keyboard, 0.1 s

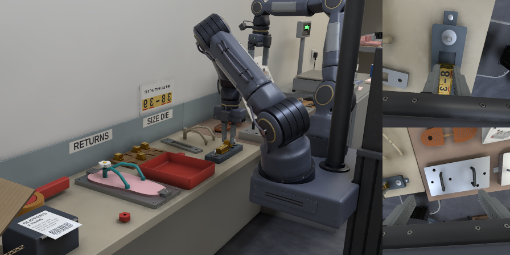R 281 250 1867, 0 100 0, 59 0 81, 110. L 154 496 1611, 1 100 0, 86 -1 -52, 21. Camera 1351, 1 27 96, 100 -4 0

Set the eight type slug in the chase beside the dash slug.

L> f3 x21
